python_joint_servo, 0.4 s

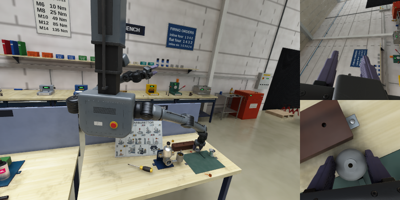R joints 44 73 -80 37 -38 28 -120, 386 -780 22, 36 1 -93, 11 -99 3, 59. L joints 101 -10 -60 106 -21 -70 -16, 345 -284 776, 66 -68 31, 45 3 -89, 46. Torso joints 520. Base. Camera -848 -267 841, 96 1 -27, 3 -100 9
right.servo_j([0.775, 1.268, -1.394, 0.653, -0.670, 0.493, -2.099])
right.gripper.move(0.059)
left.servo_j([1.765, -0.180, -1.046, 1.853, -0.372, -1.230, -0.286])
left.gripper.move(0.046)
torso.move(0.520)
base.move(0.000, 0.000, 0.000)

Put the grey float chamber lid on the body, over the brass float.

right.servo_j([0.797, 1.441, -1.353, 0.916, -0.740, 0.425, -2.111])
right.gripper.move(0.055)
